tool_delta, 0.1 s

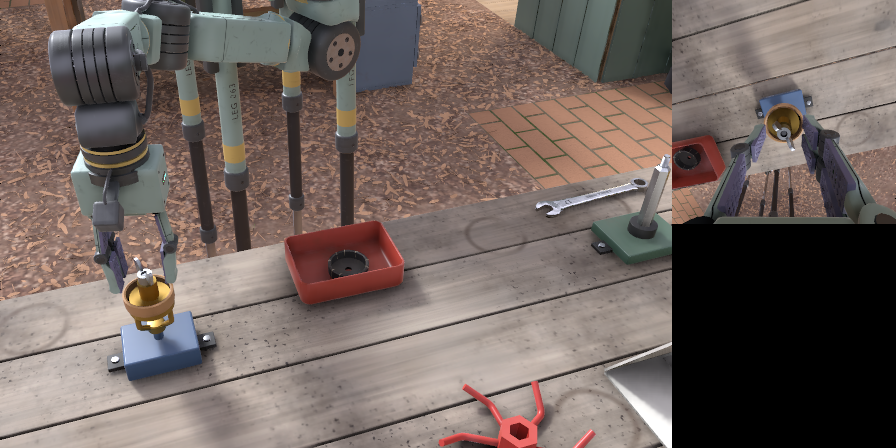R -221 505 579, 0 100 0, -100 0 -7, 46. Camera 648, 0 61 79, 100 0 0

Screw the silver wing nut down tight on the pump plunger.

R501499500500500501460
